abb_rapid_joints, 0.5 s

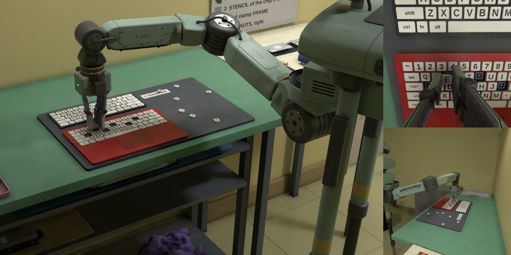R joints 23 109 -90 81 -71 93 83, 769 187 42, 0 0 -100, -41 -91 0, 14. Torso joints 573. Base. Camera -258 1358 877, 46 -75 -48, -84 -54 3
MoveAbsJ [23.0,109.1,-90.1,80.9,-71.2,93.0,82.9], vmax, fine, tool0;
g_MoveTo 14.4;
Set_torso [573.0];
Set_base [0.0,0.0,0.0];

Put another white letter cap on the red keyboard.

MoveAbsJ [23.1,108.6,-90.5,81.4,-71.6,92.4,83.0], vmax, fine, tool0;
g_MoveTo 9.8;
Set_base [-0.1,0.0,0.0];
